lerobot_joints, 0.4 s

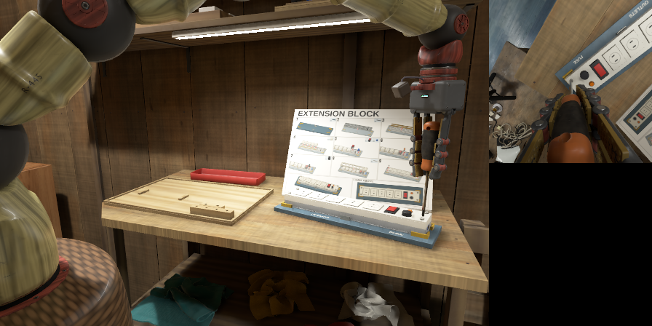R joints 29 44 12 50 0 73 6, 712 -385 962, 1 -1 -100, 58 81 0, 27. Torso joints 140. Base. Camera -48 -530 1130, 74 64 -21, 65 -76 -2
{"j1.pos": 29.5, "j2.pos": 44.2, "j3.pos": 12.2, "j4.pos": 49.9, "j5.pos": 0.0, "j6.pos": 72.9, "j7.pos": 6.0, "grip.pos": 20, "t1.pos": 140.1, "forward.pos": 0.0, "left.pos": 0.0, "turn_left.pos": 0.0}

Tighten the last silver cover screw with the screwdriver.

{"j1.pos": 29.3, "j2.pos": 44.8, "j3.pos": 11.8, "j4.pos": 49.2, "j5.pos": 0.5, "j6.pos": 73.8, "j7.pos": -47.5, "grip.pos": 0, "t1.pos": 140.1, "forward.pos": 0.0, "left.pos": 0.0, "turn_left.pos": 0.0}
